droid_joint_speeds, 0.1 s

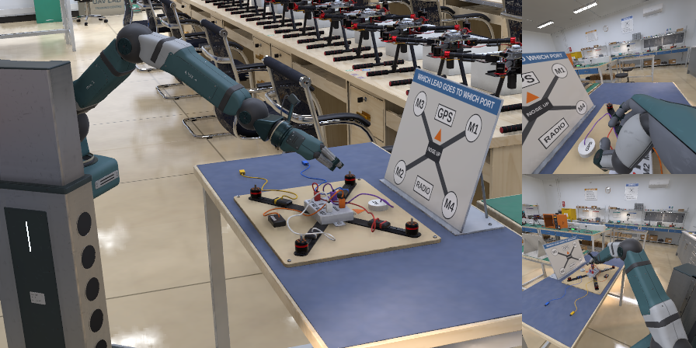R joints 95 42 81 -3 62, 31 -775 119, 48 -59 -65, -76 -65 3, 12, tips 17 27 106, 18 66 108, 6 44 74. Torso joints 529. Base. Camera -1761 -1385 705, 87 39 -30, 39 -92 -6

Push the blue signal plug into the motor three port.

[0.01, 0.00, 0.00, 0.00, 0.00, 0.87, 0.000, 0.000, 0.000, 0.000, 0.000, 0.000, 0.000, 0.000, 0.000, 0.000, -0.011, 0.000, 0.04]
